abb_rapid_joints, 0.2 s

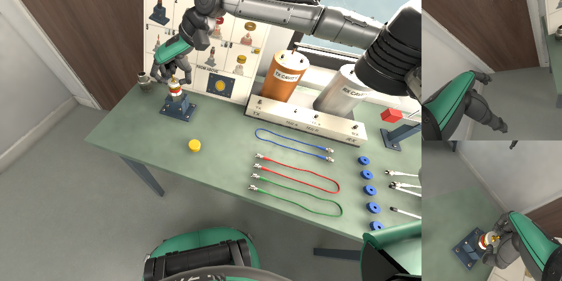R joints 107 28 -94 80 113 -55 -35, 584 11 107, 1 0 -100, 18 98 0, 18, tips 16 24 107, 17 68 108, 6 45 62, -10 42 56, -22 41 51. L joints 85 96 -55 108 85 -70 19, 499 460 213, 0 0 -100, -100 -8 0, 96, tips 15 12 123, 23 -106 124, 6 -106 126, -10 -40 66, -22 -39 60. Torso joints 156. Base. Camera 182 -15 420, 52 -13 -84, -17 -98 4
T_ROB_R: MoveAbsJ [107.0,28.0,-94.4,79.7,112.8,-55.3,-34.8], vmax, fine, tool0;
T_ROB_R: g_MoveTo 18.0;
T_ROB_R: Set_thumb [16.4,23.6,107.0];
T_ROB_R: Set_index [17.1,67.8,108.0];
T_ROB_R: Set_middle [6.3,45.5,61.9];
T_ROB_R: Set_ring [-10.0,41.9,56.2];
T_ROB_R: Set_little [-21.7,41.5,51.2];
T_ROB_L: MoveAbsJ [85.2,95.6,-54.9,108.0,85.3,-69.9,19.2], vmax, fine, tool0;
T_ROB_L: g_MoveTo 96.0;
T_ROB_L: Set_thumb [15.4,11.7,123.2];
T_ROB_L: Set_index [23.4,-105.5,124.2];
T_ROB_L: Set_middle [6.0,-106.0,125.5];
T_ROB_L: Set_ring [-9.6,-40.1,66.2];
T_ROB_L: Set_little [-21.6,-38.6,59.7];
Set_torso [155.5];
Set_base [0.0,0.0,0.0];

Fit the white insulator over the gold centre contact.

T_ROB_R: MoveAbsJ [107.0,28.3,-94.7,80.1,112.5,-54.8,-34.0], vmax, fine, tool0;
T_ROB_R: g_MoveTo 14.5;
T_ROB_R: Set_thumb [16.4,24.2,106.5];
T_ROB_R: Set_index [17.1,65.3,107.5];
T_ROB_R: Set_middle [6.4,44.4,62.4];
T_ROB_R: Set_ring [-10.5,41.4,56.7];
T_ROB_R: Set_little [-21.0,40.6,51.8];
T_ROB_L: MoveAbsJ [84.5,90.4,-54.0,109.8,78.4,-72.9,29.0], vmax, fine, tool0;
T_ROB_L: g_MoveTo 88.1;
T_ROB_L: Set_thumb [15.4,3.7,124.2];
T_ROB_L: Set_index [23.4,-93.5,125.2];
T_ROB_L: Set_middle [6.0,-96.9,125.5];
T_ROB_L: Set_ring [-9.6,-40.0,65.8];
T_ROB_L: Set_little [-21.5,-38.6,59.8];
